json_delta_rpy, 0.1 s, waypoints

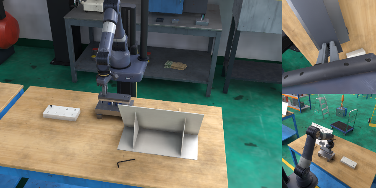R 522 26 964, 0 0 -100, 99 -11 0, 8. Base. Camera 1956 489 1969, -82 -14 -56, -18 98 2

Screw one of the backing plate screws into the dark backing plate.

{"arm": {"position": {"x": -0.3, "y": 0.0, "z": 0.5}, "rotation": {"roll": -0.1, "pitch": 0.0, "yaw": -28.3}, "grip": 0.00}, "base": {"forward": 0.1, "left": -0.4, "turn_left": 0.0}}
